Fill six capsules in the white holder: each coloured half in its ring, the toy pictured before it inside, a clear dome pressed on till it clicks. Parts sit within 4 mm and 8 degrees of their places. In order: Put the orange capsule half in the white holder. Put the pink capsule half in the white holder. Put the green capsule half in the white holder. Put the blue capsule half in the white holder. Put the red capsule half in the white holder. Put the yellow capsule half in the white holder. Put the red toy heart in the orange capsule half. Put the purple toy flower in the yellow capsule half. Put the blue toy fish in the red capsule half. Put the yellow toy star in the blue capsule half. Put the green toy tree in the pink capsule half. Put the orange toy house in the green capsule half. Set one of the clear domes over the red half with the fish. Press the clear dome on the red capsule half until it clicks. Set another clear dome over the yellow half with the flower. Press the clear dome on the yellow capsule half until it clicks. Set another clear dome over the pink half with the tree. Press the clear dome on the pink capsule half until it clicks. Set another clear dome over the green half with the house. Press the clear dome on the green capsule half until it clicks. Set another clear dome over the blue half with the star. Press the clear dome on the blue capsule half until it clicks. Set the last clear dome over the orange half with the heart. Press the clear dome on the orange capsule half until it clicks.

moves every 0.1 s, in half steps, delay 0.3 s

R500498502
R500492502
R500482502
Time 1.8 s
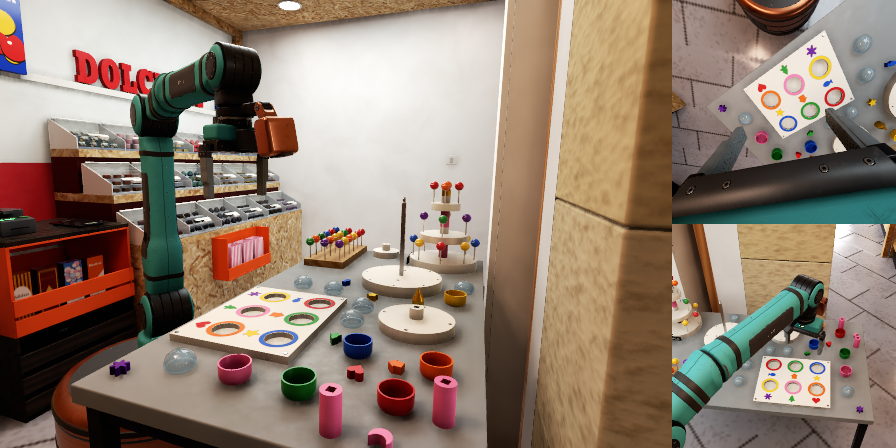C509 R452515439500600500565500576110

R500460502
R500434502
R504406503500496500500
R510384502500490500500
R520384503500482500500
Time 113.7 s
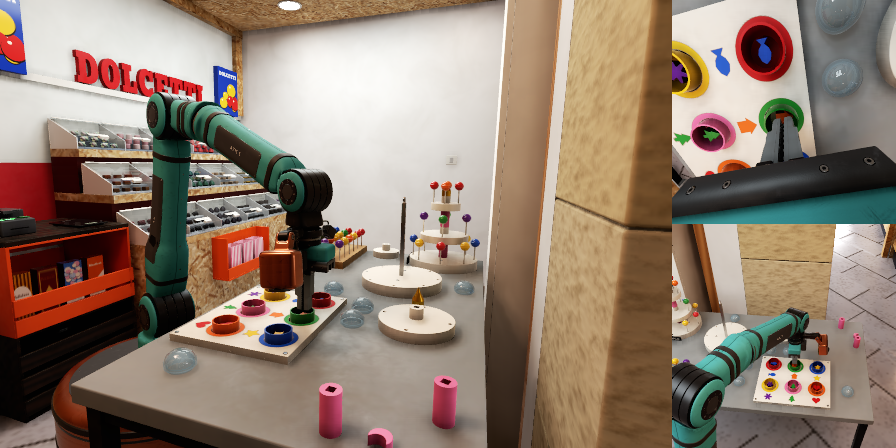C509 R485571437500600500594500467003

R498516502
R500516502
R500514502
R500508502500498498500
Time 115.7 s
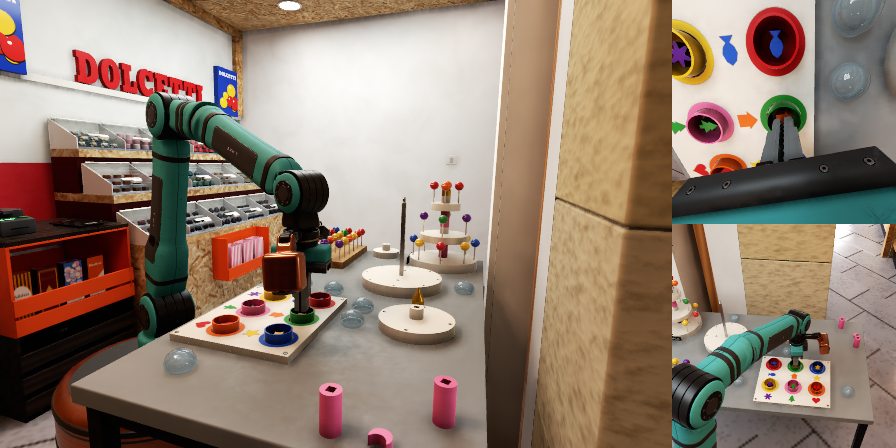C509 R484570436500600500598500478003

R498496502500500500500
hold
hold
hold
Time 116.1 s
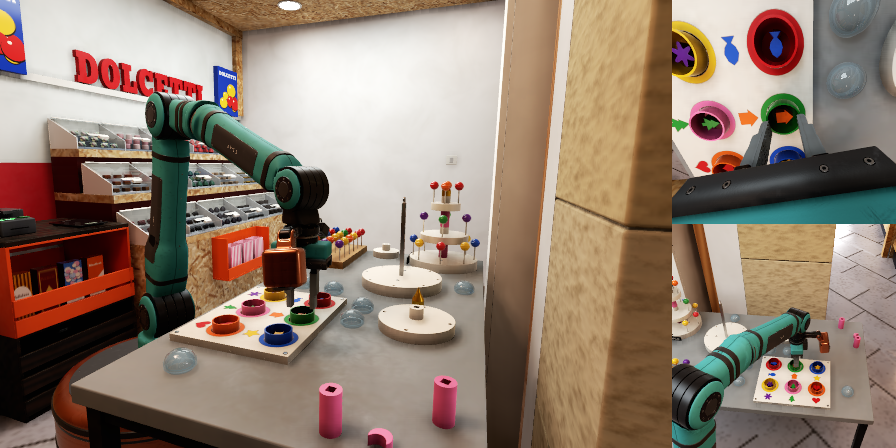C509 R484569436500600500598500478036

R505488505
R515480508
R539474523
R565474537500500500528
R595480554504500499500
R615486565506500499500
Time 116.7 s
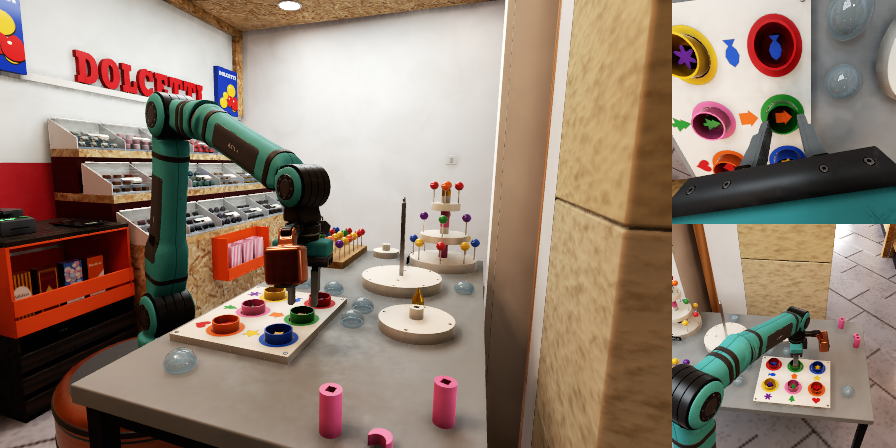C509 R486567437500600500598500478036

R628492571511500498500
R632492576512500498500
R634492576513500496500
R633492578513500496500
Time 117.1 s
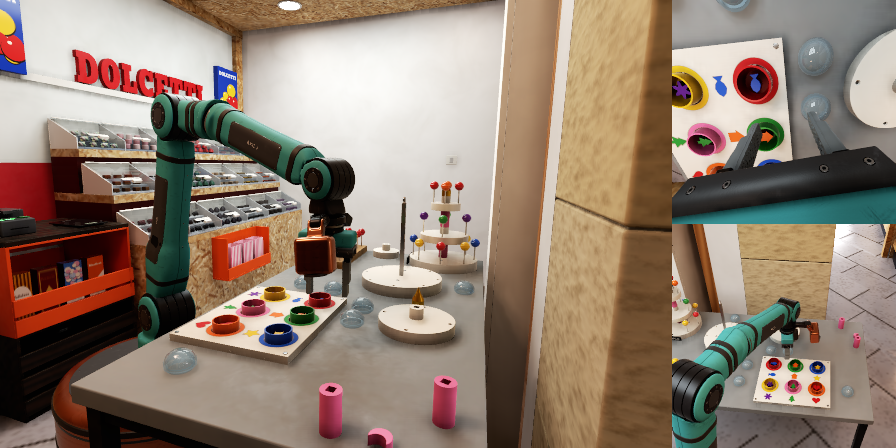C509 R501565446500600502598500478064

R634492576513500496500
R634492576513500496500
R634494576511500496500
R634494576511500496500
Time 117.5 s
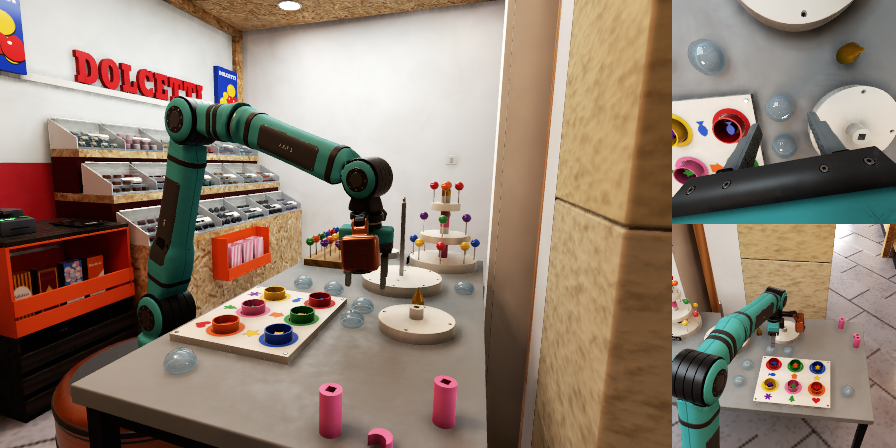C509 R522564457501600509598500478064

R634492574507500497500
R634492572
R632492572
R632494574
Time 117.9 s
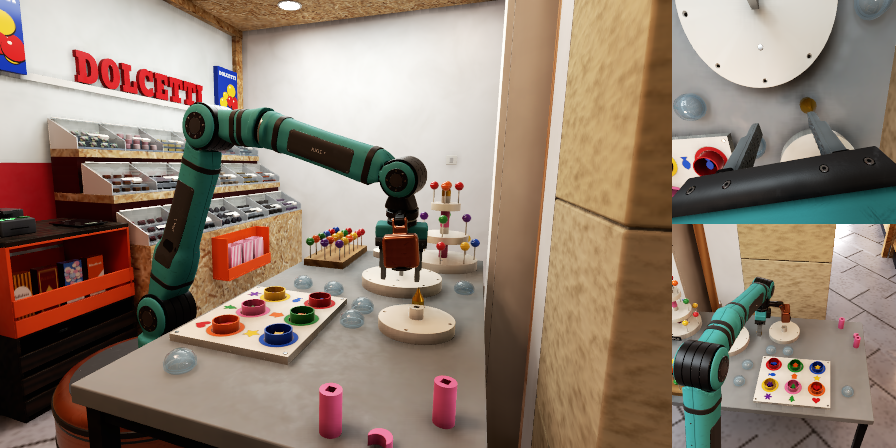C509 R543563469503599514598500478064

R632494574
R630498572
R619508566
R604520557
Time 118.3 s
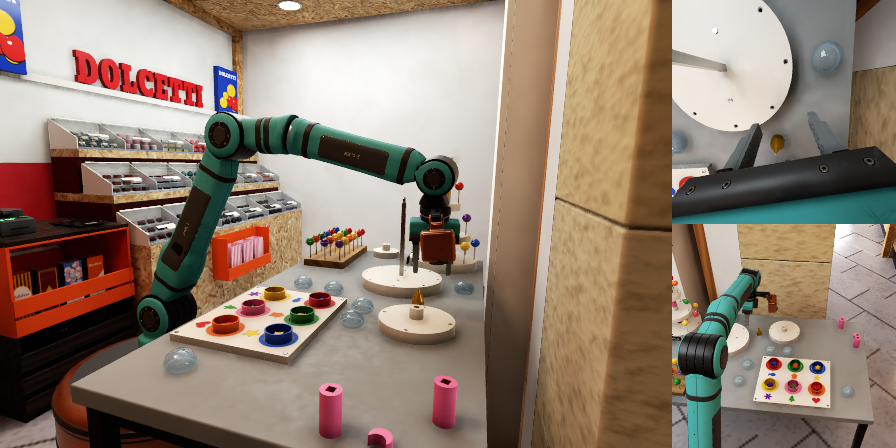C509 R563563480503599514598500478064

R573528540
R543530525
R518522511
hold
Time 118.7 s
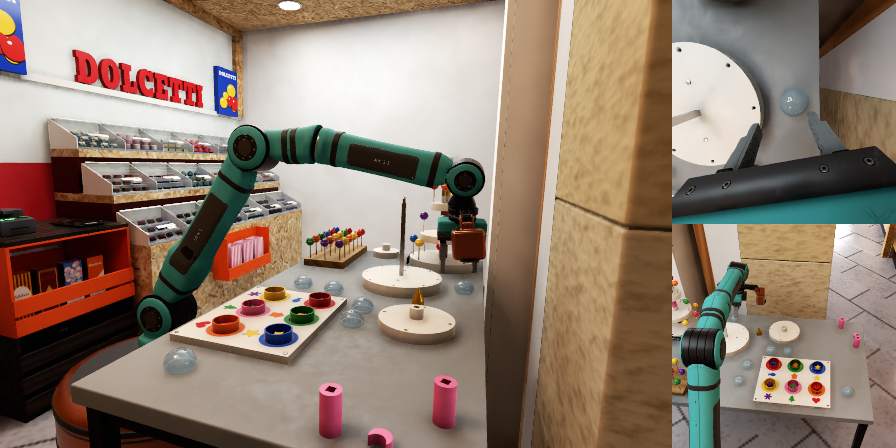C509 R580565489503599514598500478064

hold
hold
hold
hold
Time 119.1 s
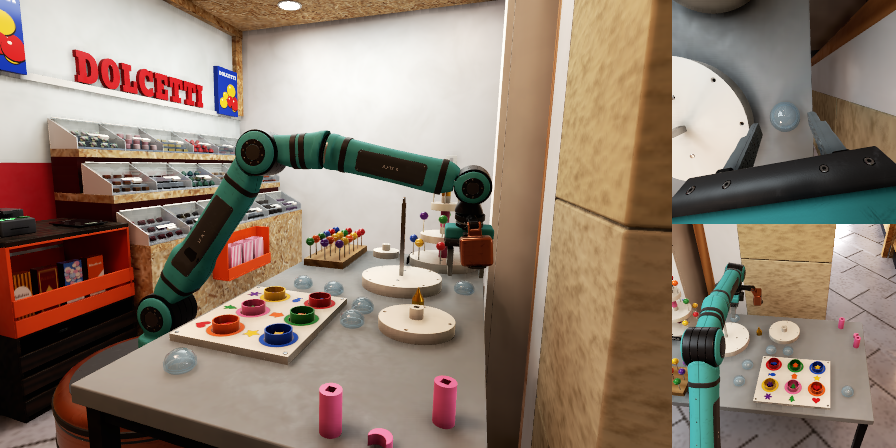C509 R583568491503599514598500478064

hold
R496496499
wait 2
R496504497
R496514497
R496530497
R496538497
R498538500
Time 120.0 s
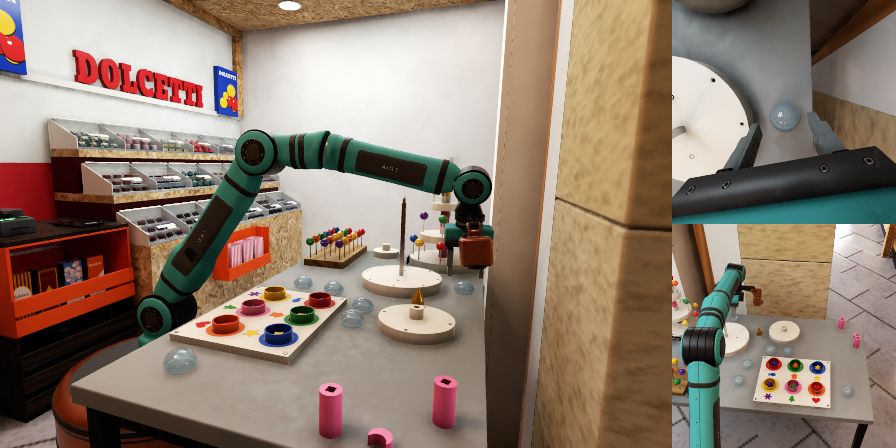C509 R583569490503599514598500478064

R498530500
R498520500
R498510500500500500480
R496504499
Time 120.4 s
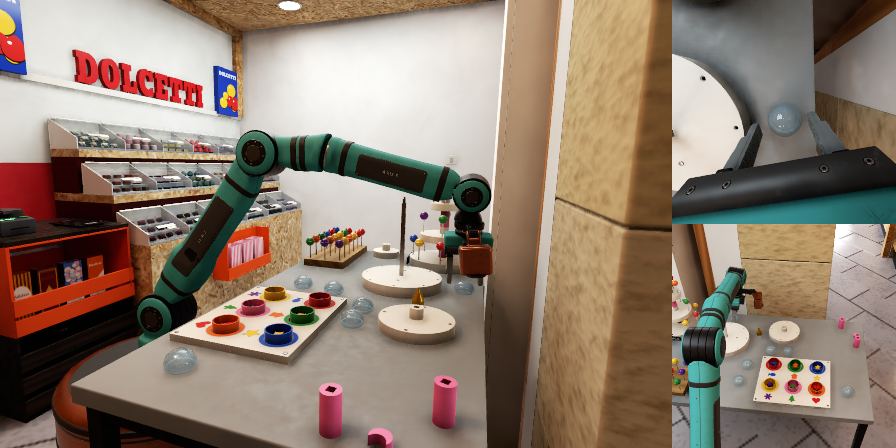C509 R583575490503599515598500478064

hold
hold
R498498500
R498488500500500500496
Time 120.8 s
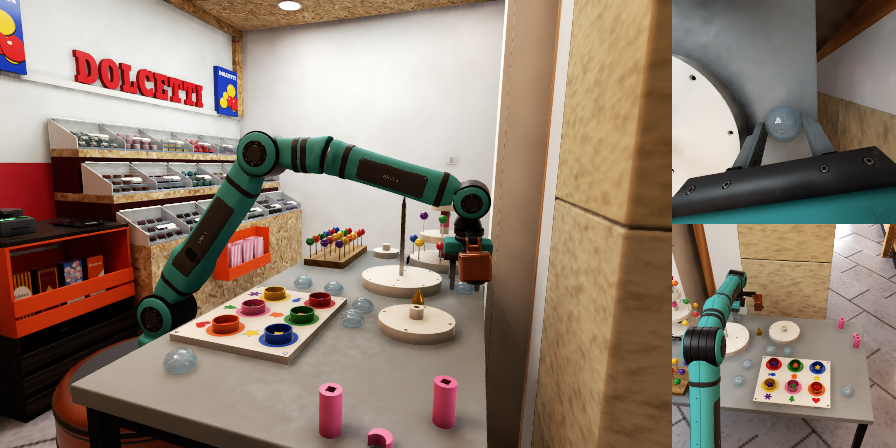C509 R583577490503599515598500478048

R498478498500498500500
R493470491500488500500
R489466482500476502500
R483474467499458506500
R477484454499442508500
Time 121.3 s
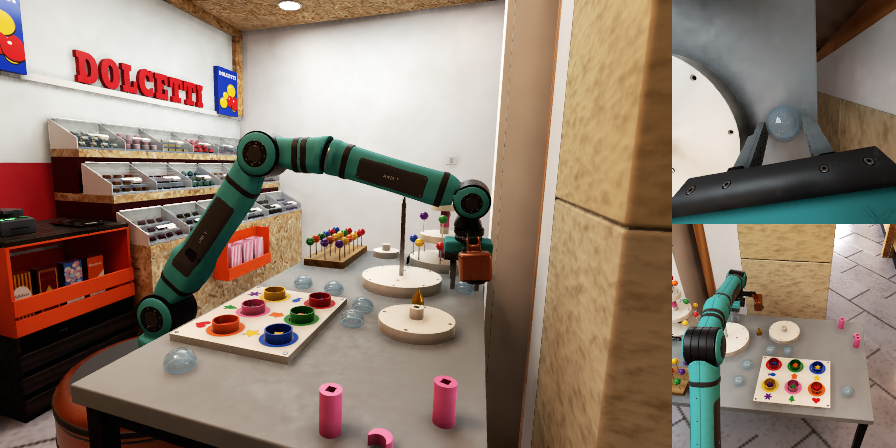C509 R583576490503599515598500478046

R474492445499432506500
R473498441502428502500
R476500446503432496500
R479504452503440494500
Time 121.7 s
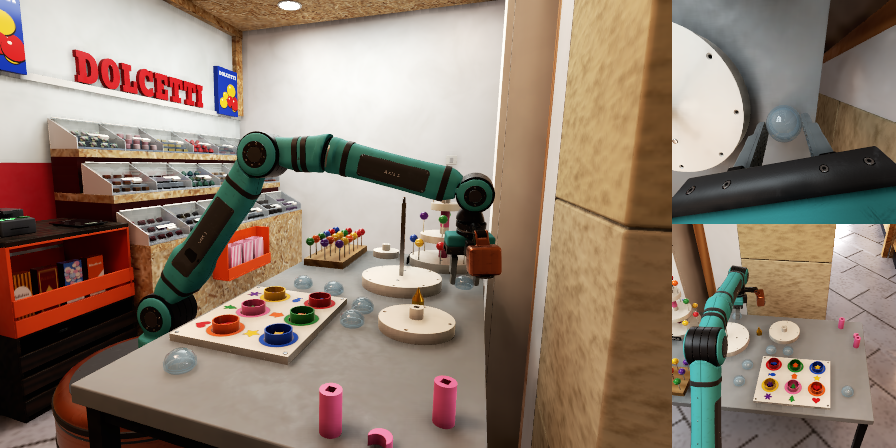C509 R581572485497599514600503500046

R484510463503454494500
R488516474501468496500
R494520485500482498500
R497518493
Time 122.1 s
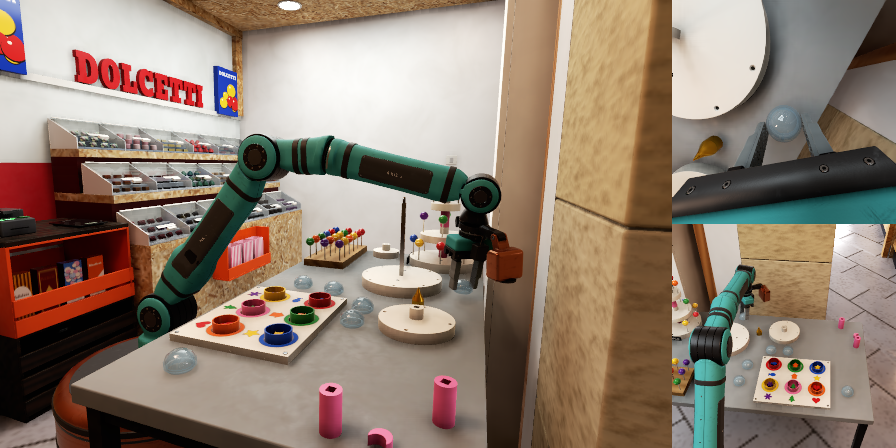C509 R577573477493599514594502535046

R498512498500496498500
R498506500500498498517
R496502499
hold
